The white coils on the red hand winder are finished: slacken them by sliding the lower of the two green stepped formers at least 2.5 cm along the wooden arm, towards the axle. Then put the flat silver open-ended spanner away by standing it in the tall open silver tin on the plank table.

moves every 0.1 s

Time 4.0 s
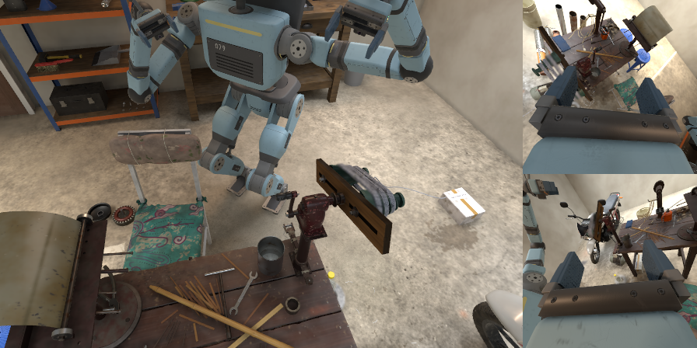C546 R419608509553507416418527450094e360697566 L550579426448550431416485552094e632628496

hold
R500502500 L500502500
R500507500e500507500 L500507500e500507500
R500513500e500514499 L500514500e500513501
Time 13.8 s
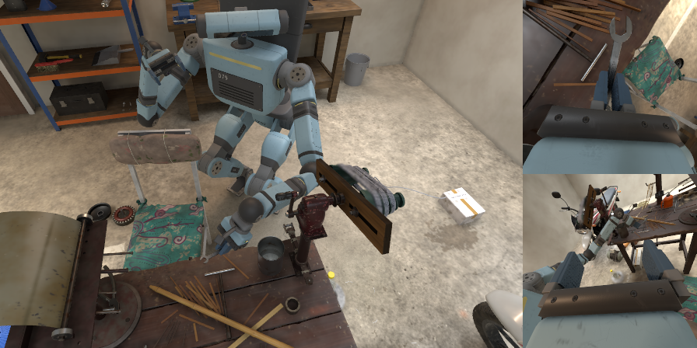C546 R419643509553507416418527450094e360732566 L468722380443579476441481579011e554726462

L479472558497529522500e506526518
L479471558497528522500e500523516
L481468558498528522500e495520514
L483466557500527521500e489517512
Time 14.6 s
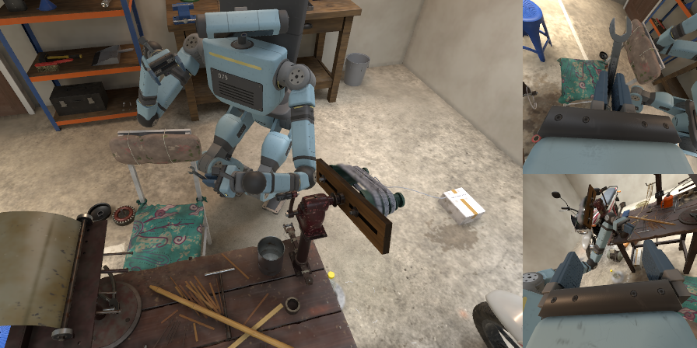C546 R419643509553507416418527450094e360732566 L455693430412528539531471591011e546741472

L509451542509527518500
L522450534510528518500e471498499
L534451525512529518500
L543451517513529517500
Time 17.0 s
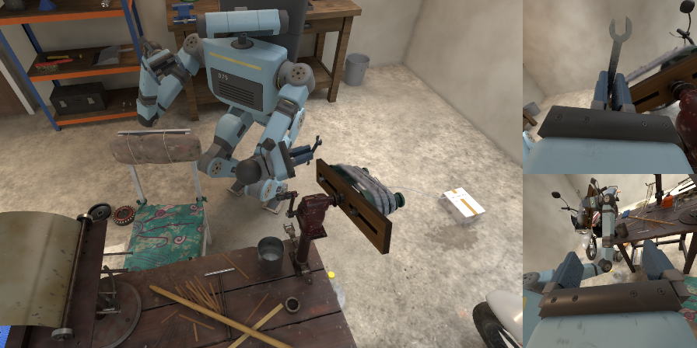C546 R419643509553507416418527450094e360732566 L536647410595474518527538412011e498727474

L501504493
hold
hold
hold
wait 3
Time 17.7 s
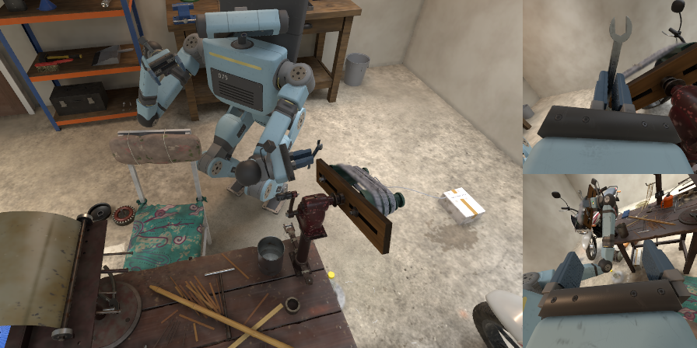C546 R419643509553507416418527450094e360732566 L537648407596476513522539410011e498727475

L510502495501501500500
L519505490
L524508488500500501500
L522508489
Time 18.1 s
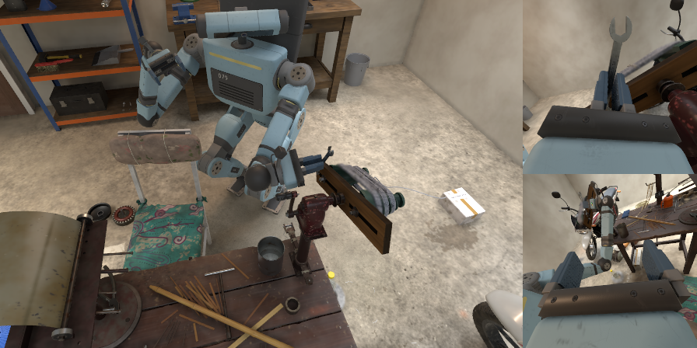C546 R419643509553507416418527450094e360732566 L545651403596477513521539410011e501727473

L516508492
L510509496500501500500
L505508499
L501507501
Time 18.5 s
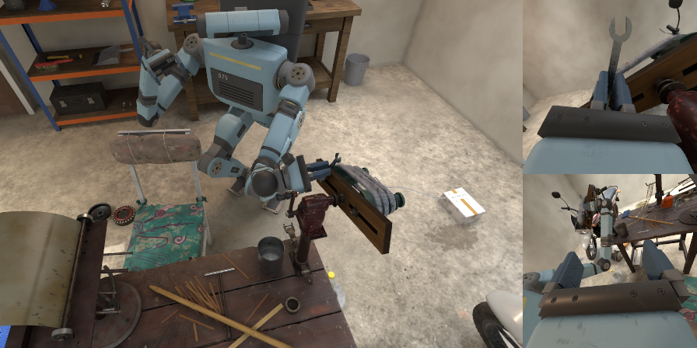C546 R419643509553507416418527450094e360732566 L549654402596477512520539410011e504729473

L499507501
L500507501499500500500
L500507502
L500508502499500500500
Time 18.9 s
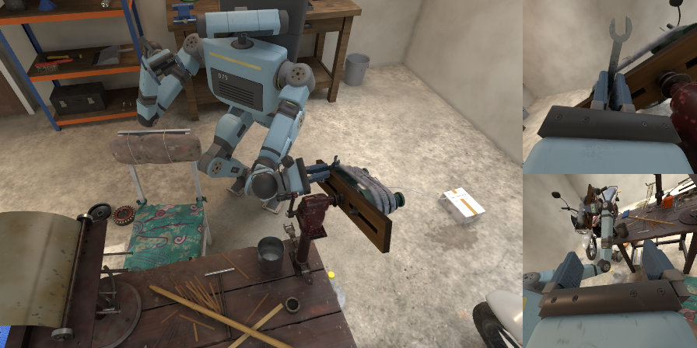C546 R419643509553507416418527450094e360732566 L548657402597477512520538410011e504731474

L500508502499500499500
L500507502499500499500
L500504501499500500500
hold
hold
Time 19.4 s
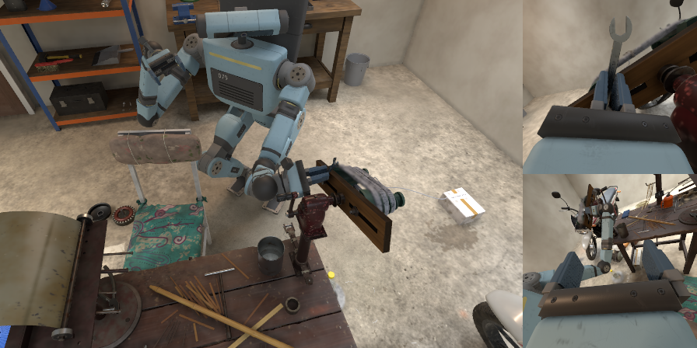C546 R419643509553507416418527450094e360732566 L549660403596476512521537409011e504733475

hold
hold
L500501500500500500511
hold
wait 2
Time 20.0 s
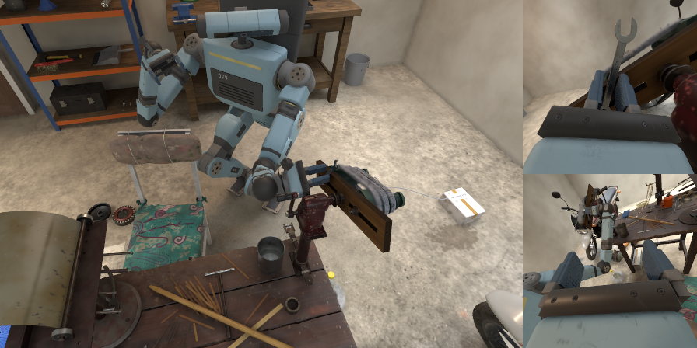C546 R419643509553507416418527450094e360732566 L549660403596476512521537409022e504733476

L500499500
L501495499499499503500
L502491498499497507500
L503488497498496510500
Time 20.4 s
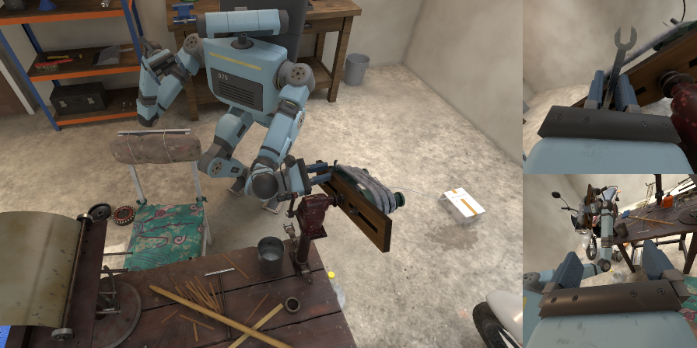C546 R419643509553507416418527450094e360732566 L549657402597483515521537409022e503730474

L503487496498496511500
L502488497498496510500
L502490497498496509500
L505492498498497507500
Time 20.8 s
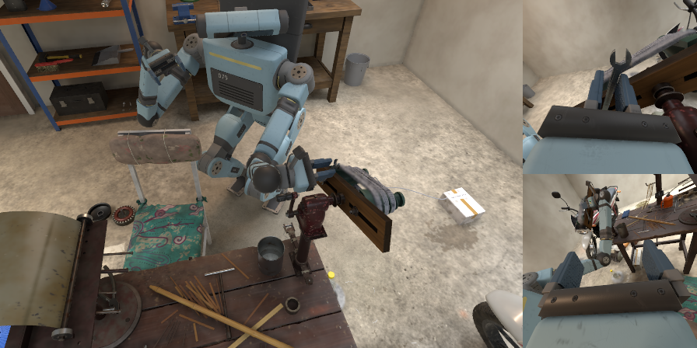C546 R419643509553507416418527450094e360732566 L550652401598498522521537410022e500718468

L509493500
L507496500500499501500
hold
hold
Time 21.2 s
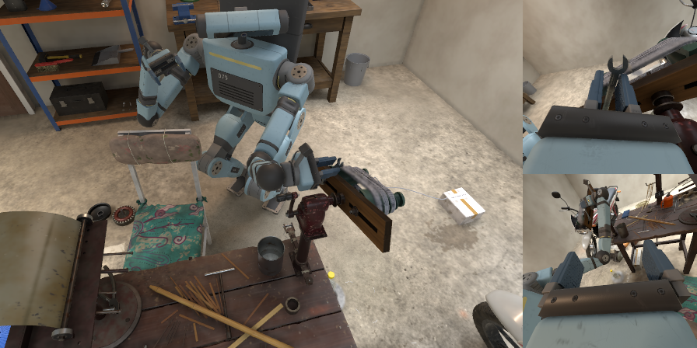C546 R419643509553507416418527450094e360732566 L552651401597500523521537410022e500715466

L500500501500500500478
hold
hold
hold
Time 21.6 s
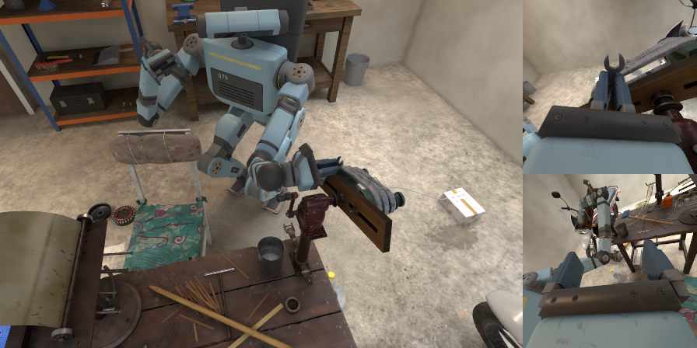C546 R419643509553507416418527450094e360732566 L553651400597500523521537410010e500715466

hold
hold
L496500500501502496500
L493499500501503493500
L493498504497502493500
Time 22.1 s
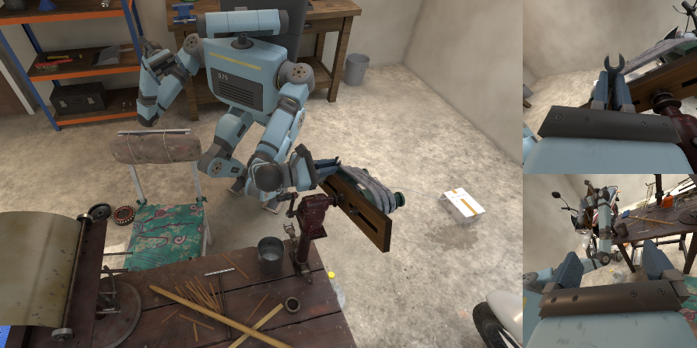C546 R419643509553507416418527450094e360732566 L551651400598495520521536409010e501718467

L495496508494501494500
L496495510492501496500
L497492513492500498500
L496488515492500498500
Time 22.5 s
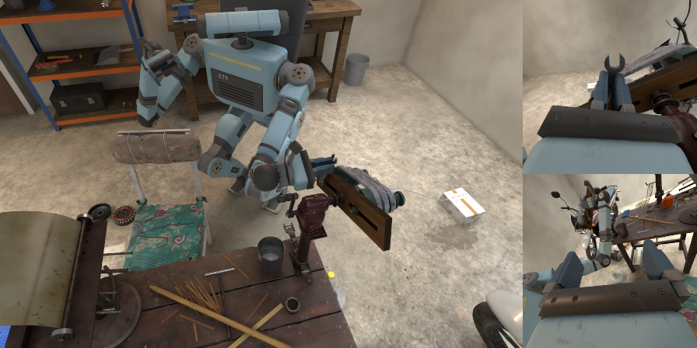C546 R419643508553507416418527450094e360732566 L550652402598492518520526405010e501721469

L496486516492499498500
L496485516
hold
L496484516495497497500
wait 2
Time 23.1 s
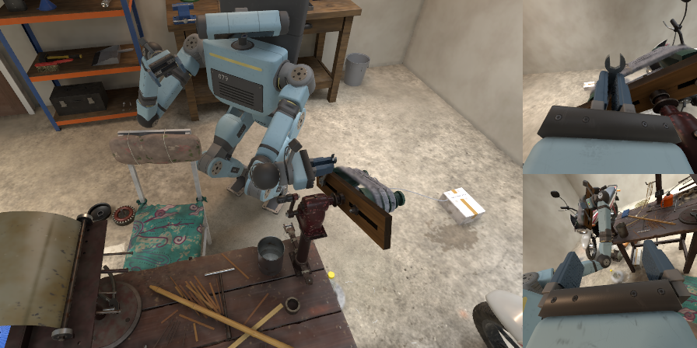C546 R420643507553508416418527450094e360732566 L550652402598493517518523404010e501722469

L496483517494496497500
L495482518493495496500
L495481520493494496500
L494480521492494495500
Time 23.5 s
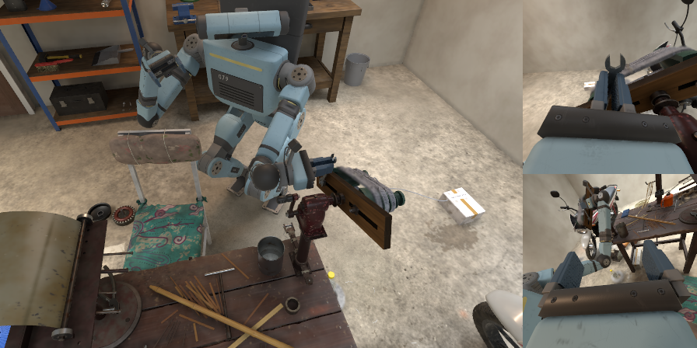C546 R420644507553508416418527450094e360732566 L550652402598492519520521404011e501722469

L494478523491494495500
L494477524491493495500
hold
hold
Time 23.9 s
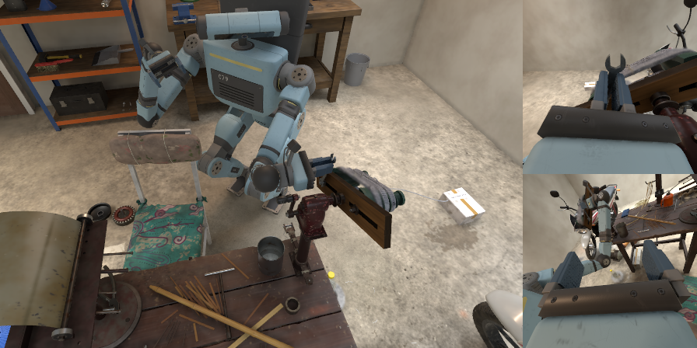C546 R420644507553508416418527450094e360732566 L550652403597491521522519404011e502722469

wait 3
L494477524
L494476524492495495500
L494476525
L494476526491495495500
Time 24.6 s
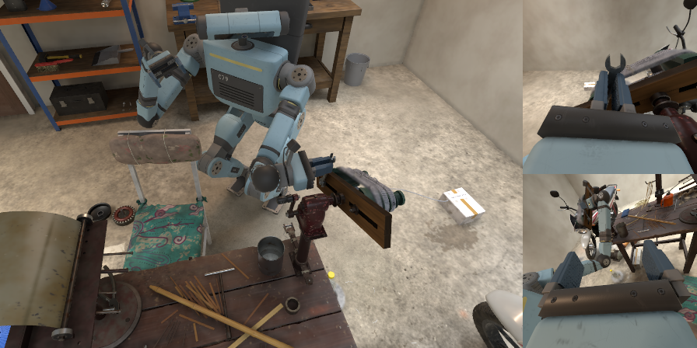C546 R420644507553508416418527450094e360732566 L549652403597491521522518404011e502722469

hold
L495476526
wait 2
L495475526492494496500
hold
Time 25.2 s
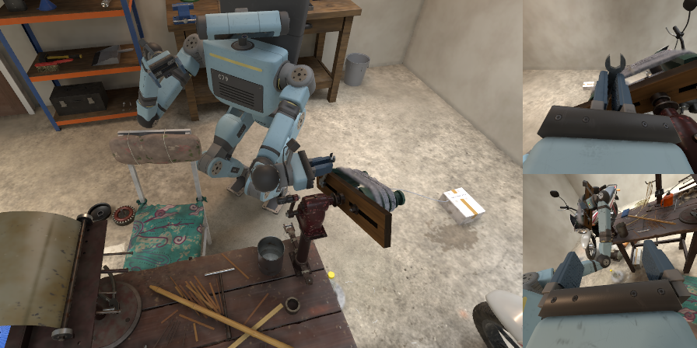C546 R420644507553508416418527450094e360732566 L549652403597491521522517404011e502722469

hold
hold
L494476526492495495500
hold
L495476526492495495500
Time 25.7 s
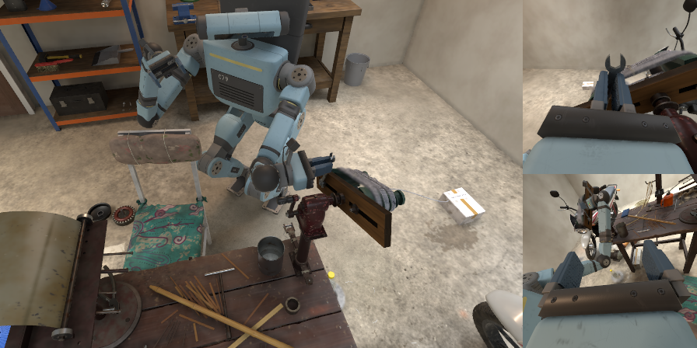C546 R420644507553508416418527450094e360732566 L549652403597491521522515404011e502722469

L495475527491495495500
hold
L495475527
hold
L495475527492494495500
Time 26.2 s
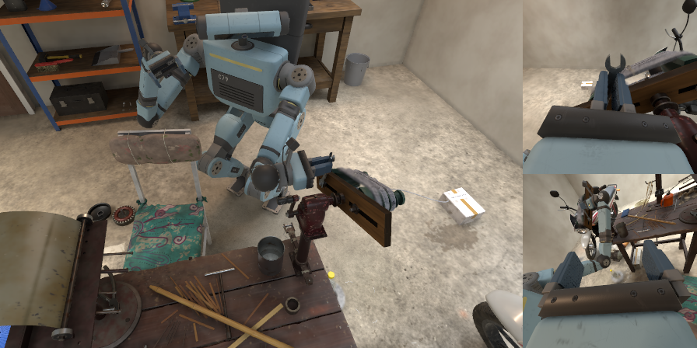C546 R420644506553508416418527450094e360732566 L549652404597491521522514403011e502723469

hold
hold
hold
L495475527492495495500
L495476527
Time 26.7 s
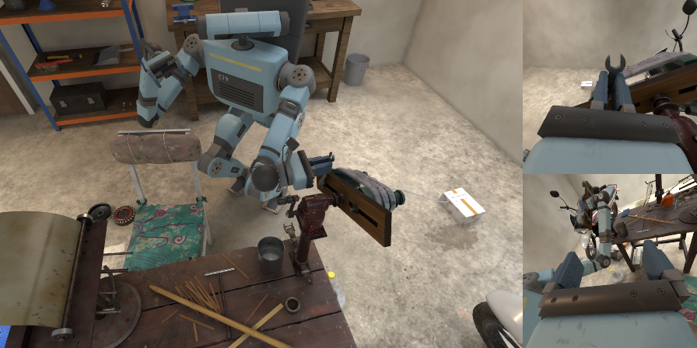C546 R420644506553508416418527450094e360732566 L549652404597491521522513403011e502723469

L495476527491494495500
hold
L495476527491494495500
hold
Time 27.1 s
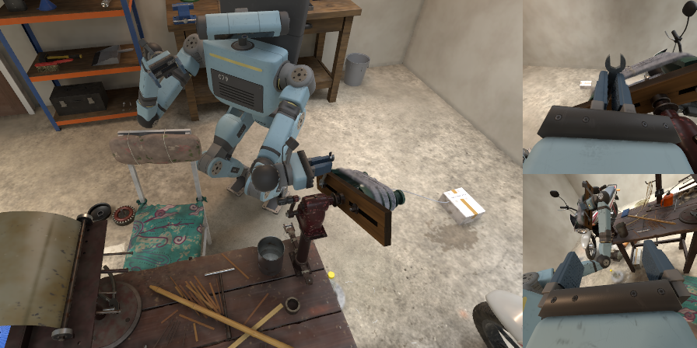C546 R420644506553508416418527450094e360732566 L549653404597491522523511403011e502723469

L496476527
hold
hold
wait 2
L496476527492495495500
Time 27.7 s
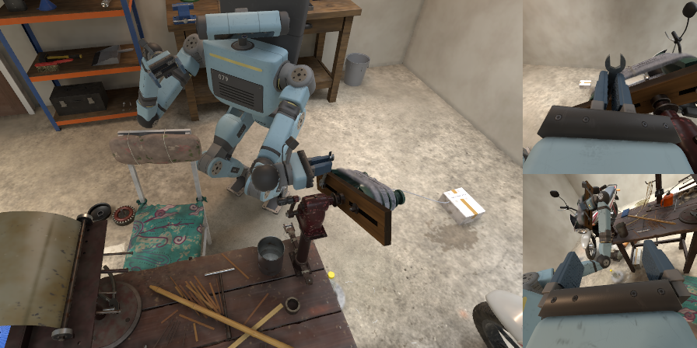C546 R420644507553508416418527450094e360732566 L549653405597491522523510403011e502723469

hold
L496476527491494495500
hold
L496477527491494494500
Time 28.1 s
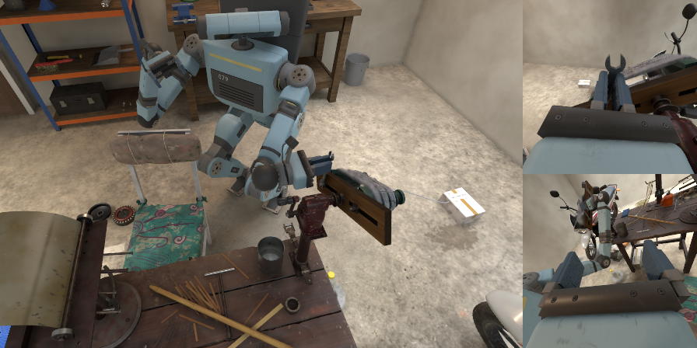C546 R420644507553508416418527450094e360732566 L549653405597491522523508403011e503723470

hold
hold
hold
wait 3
L496477527491495495500
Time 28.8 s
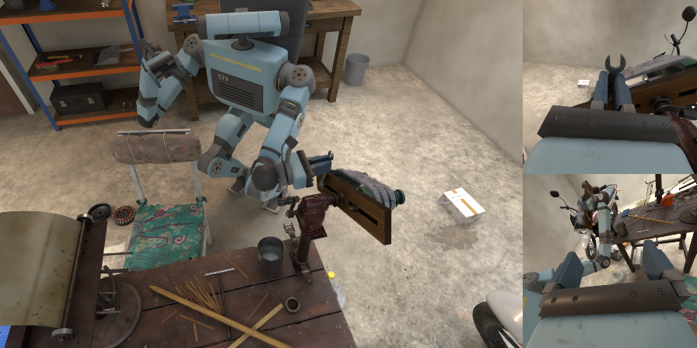C546 R420644507553508416418527450094e360732566 L549653405597491522523506403011e503724470

L496477528490495495500
L495478529489495494500
L495479529488495494500
L495481530487495494500
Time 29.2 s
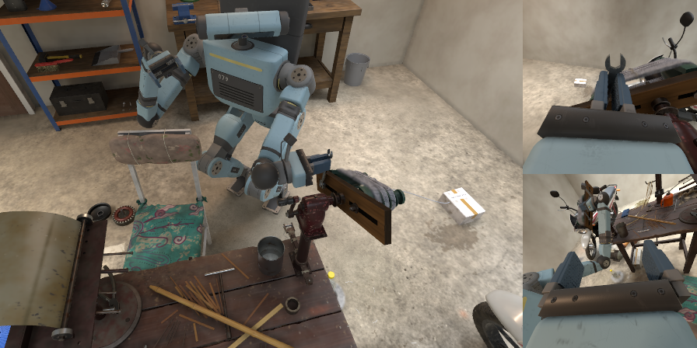C546 R420644507553508416418527450094e360732566 L549653407597491522522500403011e503725470

L495482530486495494500
L494484531485495494500
L494485531484495494500
L494488530483495494500
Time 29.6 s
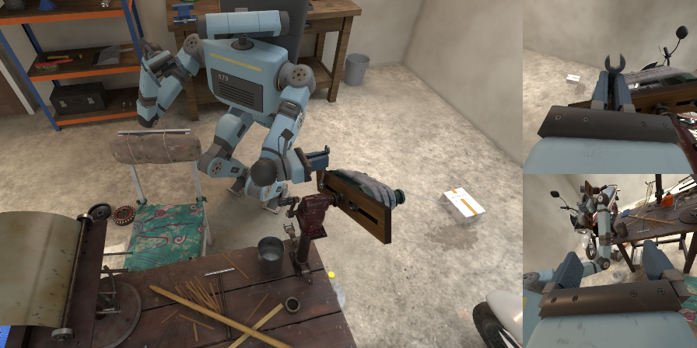C546 R420644507553508416418527450094e360732566 L548653410597491523522485404010e505727471

L495491529482496494500
L495494528481496494500
L495497526481497495500
L495500523482497495500
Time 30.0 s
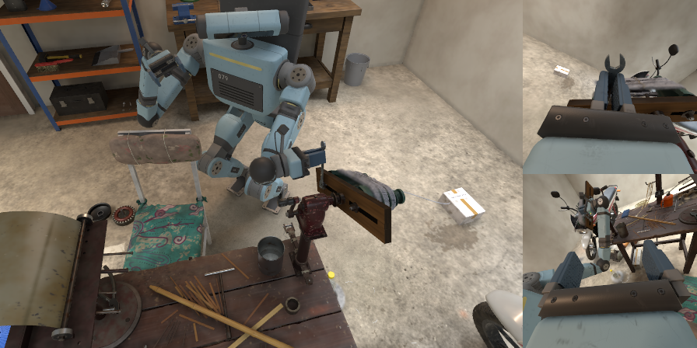C546 R419643508553508416418527450094e360732566 L547655416596492525520462410010e507732473

L495502521482497495500
L496505517482498495500
L497507514483499496500e502509506
L497508513482499496500e495508508
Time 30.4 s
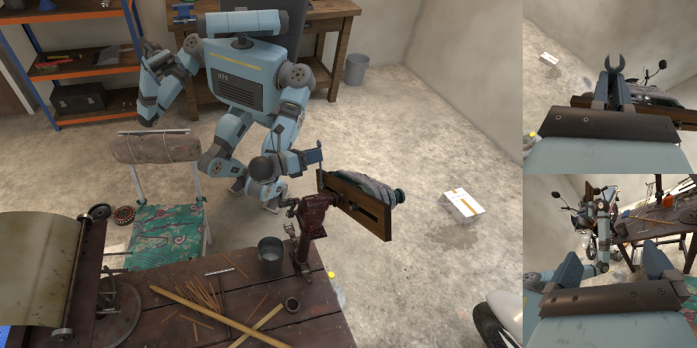C546 R419643509553507416418527450094e360732566 L545659421596492527518441421010e509736475

L496508513482499495500e495507508
L496509512482498495500e494507509
L496509511482498495500e492505509
L497510509482499495500e495506508
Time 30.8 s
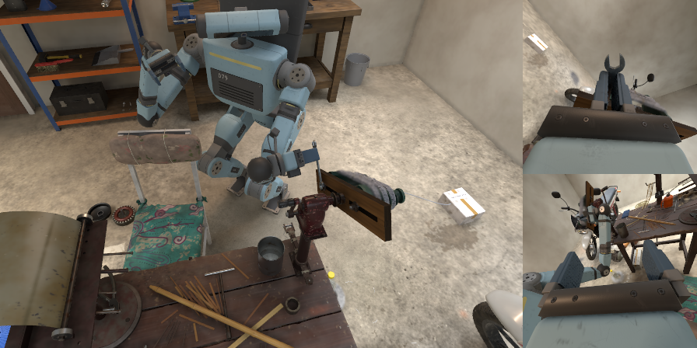C546 R419643509553507416418527450094e360732566 L544663426595493531514422440010e507739480

L498510509482499496500e495506508
L498511508482499495500e491505509
L498511507482499495500e488504510
L498511506483499495500e488502510
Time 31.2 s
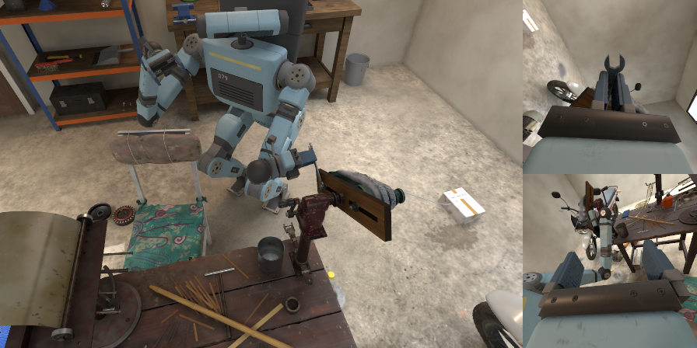C546 R419643509553507416418527450094e360732566 L543669429594496533509408462010e503742484

L498512505482499496500e488502510
L499512504482500496500e489502509
L499512504482500495500e496505508
L500513503482500495500e496504507
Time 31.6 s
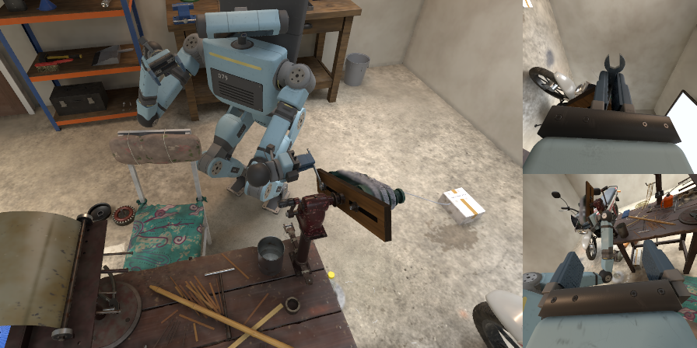C546 R419643509553507416418527450094e360732566 L542675430594498535504401486010e499743488

L500513501482500496500e493502507
L500510499484500496500e498501503
L500505497486500497500
L501498495490500498500
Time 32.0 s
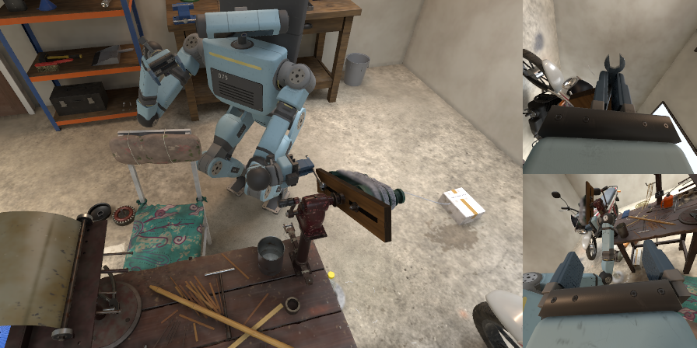C546 R419643509553507416418527450094e360732566 L543680430594502535499400508010e498744490

L502490492493500498500
L502487491
L502487491
L502488492
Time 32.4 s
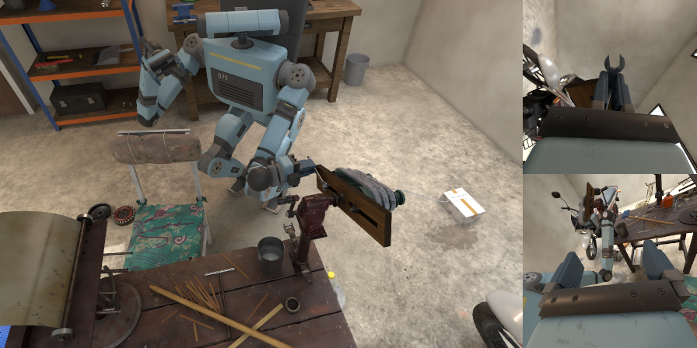C546 R419643509553507416418527450094e360732566 L543677427594503535498401512010e499741486

L502490493
L501493496
L501494498
hold
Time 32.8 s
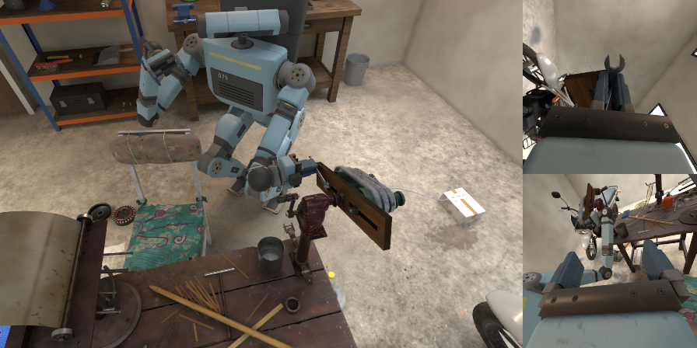C546 R419643509553507416418527450094e360732566 L544674424594503535499401511010e499738483

L500497500
hold
L500498500498500499500
hold
L500498501
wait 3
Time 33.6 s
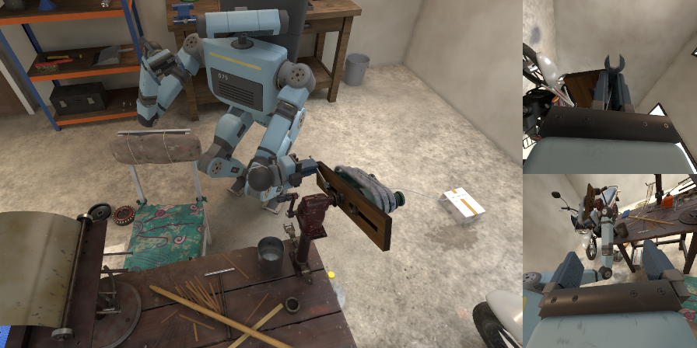C546 R419643509553507416418527450094e360732566 L544674424594503534499401511010e499738483

L494500505
L487503509499501498500
L483507508502504496500
L482511503506507495500
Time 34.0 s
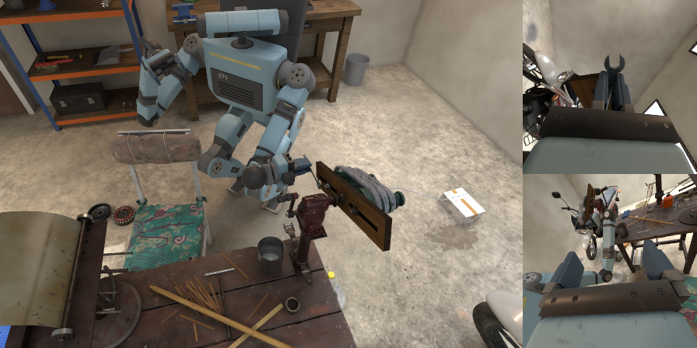C546 R419643509553507416418527450094e360732566 L540675426595500532496401511010e498741487

L481516499511510493500
L479518497514512491500
L476519495516514491500
L475518492517514491500
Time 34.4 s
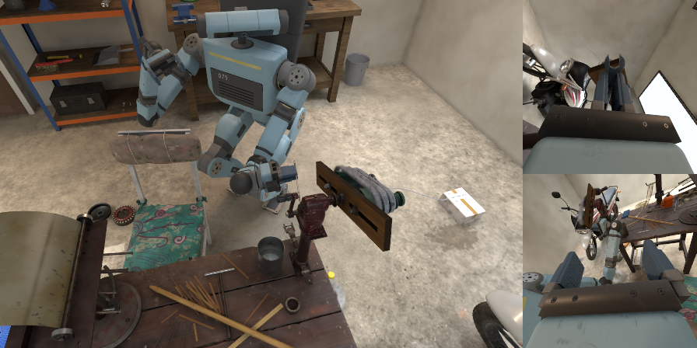C546 R419643509553507416418527450094e360732566 L530683425598483513484402493010e497750499

L476516487518514492500
L477513480519513493500
L479509471521512495500
L480505464522511497500
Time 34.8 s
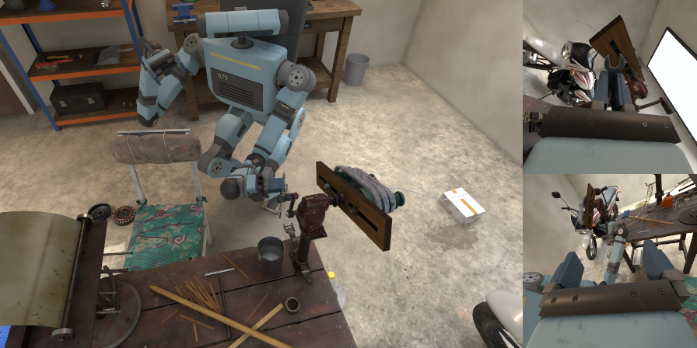C546 R419643509553507416418527450094e360732566 L519689414595473484469411466010e495754506

L482500458522509499500
L483497453522508500500
L486495451523507501500
L488495452524506501500
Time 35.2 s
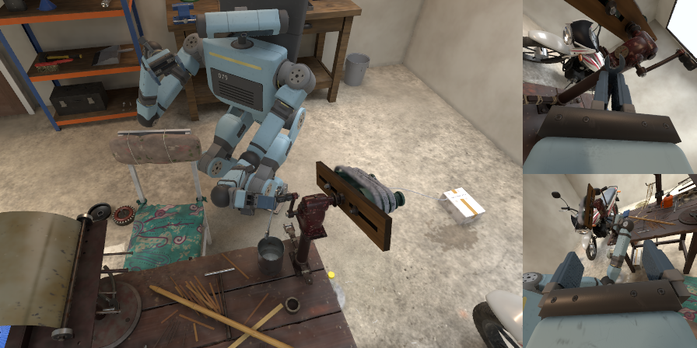C546 R419643509553507416418527450094e360732566 L512688394592481465463428442010e488744498

L490494457524505501500
L493495463524505501500
L496496470524505501500
L498497477524504500500
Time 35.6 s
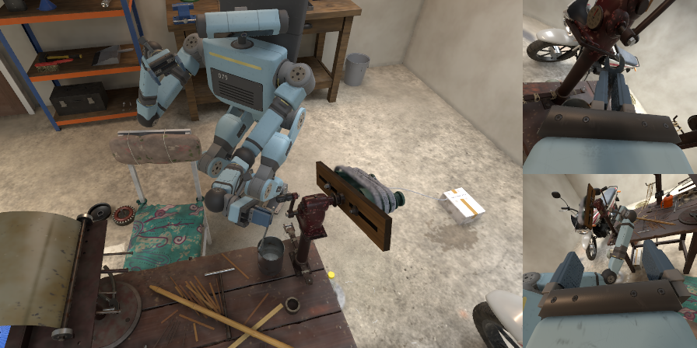C546 R419643509553507416418527450094e360732566 L508687380589494456459449424010e482731490

L501499485524504499500
L503500492523504499500
L504500496520503499500e498493496
L505500498518502499500e501495495
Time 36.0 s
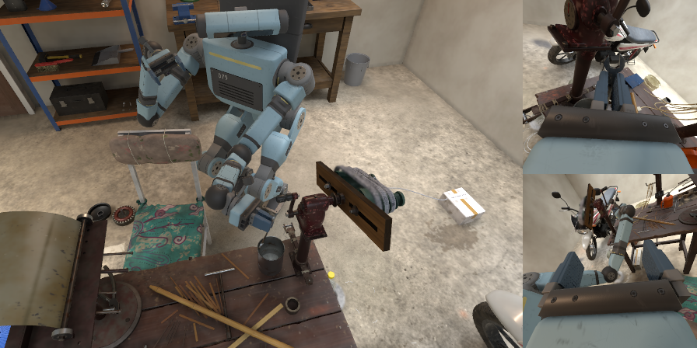C546 R419643509553507416418527450094e360732566 L509687376587510451454482413010e479725488

L505500498516501499500
L503499499513501499500
L502500500509501499500
L502500499506501500500
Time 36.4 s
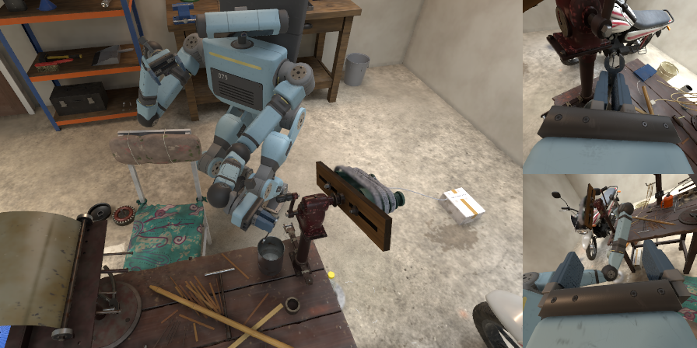C546 R419643509553507416418527450094e360732566 L511687375586517452452498412010e478722487

L501500499504501500500
hold
hold
hold
L502514500501499502500
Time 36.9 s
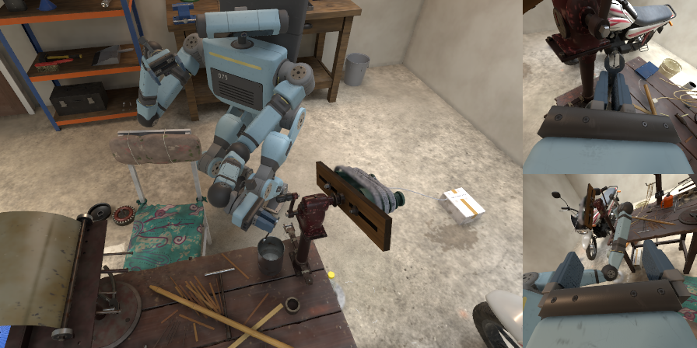C546 R419643509553507416418527450094e360732566 L511687375586518452451500413010e477722487

L504529500502499504500
L505537499502500505500
L505537498503500506500
L505534498503500507500
